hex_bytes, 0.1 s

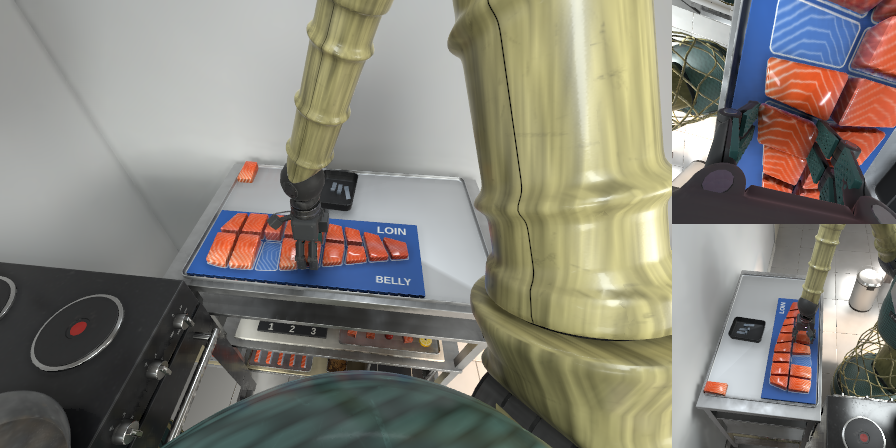R -66 566 445, 0 100 1, 9 -1 100, 70. Base. Head -23 46. Camera 617, 0 72 69, 100 0 0

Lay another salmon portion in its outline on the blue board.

80280783780080080066F800800800800800
